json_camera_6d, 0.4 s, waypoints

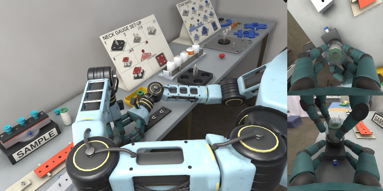R -75 150 811, -55 74 -39, -79 -29 55, 41, tips 19 -29 131, 19 29 131, -19 32 132, -19 -33 132. L -101 131 762, 9 83 56, -39 -48 79, 33, tips 20 24 130, 19 -25 130, -19 -22 130, -19 22 130. Base. Camera 608, -9 -82 -56
{"right": {"position": [-0.075, 0.150, 0.811], "rotation": [-0.289, -0.608, -0.740, -0.786, -0.291, 0.546], "gripper": 0.041, "thumb": [0.019, -0.029, 0.131], "index": [0.019, 0.029, 0.131], "middle": [-0.019, 0.032, 0.132], "ring": [-0.019, -0.033, 0.132]}, "left": {"position": [-0.101, 0.131, 0.762], "rotation": [-0.918, 0.289, -0.272, -0.385, -0.484, 0.786], "gripper": 0.033, "thumb": [0.020, 0.024, 0.130], "index": [0.019, -0.025, 0.130], "middle": [-0.019, -0.022, 0.130], "ring": [-0.019, 0.022, 0.130]}, "base": [0.000, 0.000, 0.000]}

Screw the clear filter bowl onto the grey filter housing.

{"right": {"position": [-0.075, 0.150, 0.811], "rotation": [-0.290, -0.608, -0.739, -0.786, -0.289, 0.546], "gripper": 0.042, "thumb": [0.019, -0.029, 0.131], "index": [0.019, 0.029, 0.131], "middle": [-0.019, -0.009, 0.115], "ring": [-0.019, 0.009, 0.115]}, "left": {"position": [-0.100, 0.130, 0.762], "rotation": [-0.804, -0.264, 0.533, 0.587, -0.496, 0.639], "gripper": 0.018, "thumb": [0.019, -0.002, 0.118], "index": [0.019, 0.017, 0.106], "middle": [-0.019, 0.016, 0.108], "ring": [-0.019, -0.015, 0.109]}, "base": [0.000, 0.000, 0.000]}
